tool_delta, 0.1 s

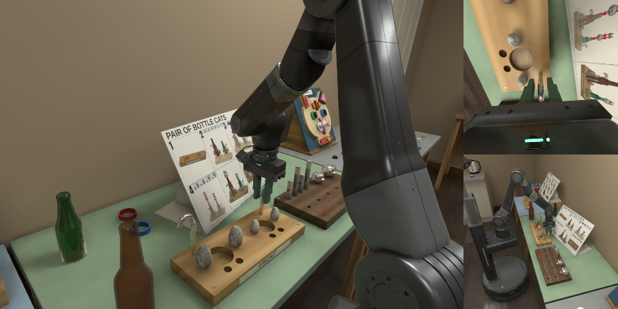R 105 395 722, 2 100 1, -73 0 68, 25. Base. Camera 483, 2 35 94, 100 -5 0

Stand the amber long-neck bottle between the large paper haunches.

R499500477500500500500 B500500500
